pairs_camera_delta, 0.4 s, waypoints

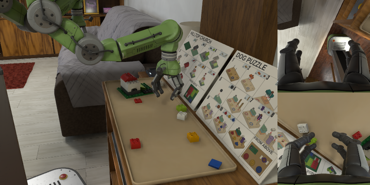R 116 6 1061, -1 91 41, -87 -21 45, 45, tips 18 -31 146, 18 31 147, -18 31 146, -18 -30 147. L -332 -281 1454, 0 91 41, 56 34 -75, 126, tips 18 74 147, 18 -74 147, -18 -74 147, -18 74 147. Base. Camera 523, 0 -91 -41

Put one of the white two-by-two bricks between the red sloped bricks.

R: position x=+47 y=+63 z=-48 rotation rx=-0.1 ry=-0.8 rz=-0.6 thumb thumb_x=+0 thumb_y=+0 thumb_z=+0 index index_x=+0 index_y=+0 index_z=+0 middle middle_x=+0 middle_y=+0 middle_z=+0 ring ring_x=+0 ring_y=+0 ring_z=+0 | L: position x=+1 y=+0 z=+0 | base forward=+0 left=+0 turn_left=+0.0
